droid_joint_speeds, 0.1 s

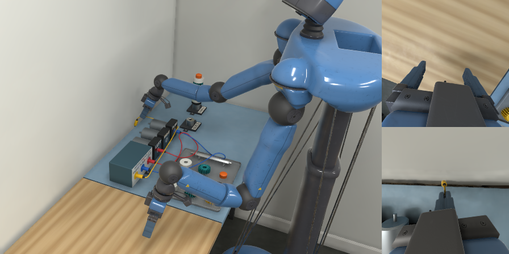R joints 18 44 46 9 -67 -22, 735 -398 908, 40 1 -92, 3 -100 0, 4. L joints 27 7 117 0 -109 -27, 459 406 966, 23 12 -97, 1 -99 -12, 94. Torso joints 726. Base. Camera 181 1439 2012, 14 -84 -52, -98 -20 7

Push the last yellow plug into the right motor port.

[0.02, -0.09, 0.31, -0.01, -0.22, 0.02, 0.96, 0.00, 0.00, -0.01, 0.00, 0.00, 0.00, 0.00, 0.000, 0.000, 0.000, 0.00]
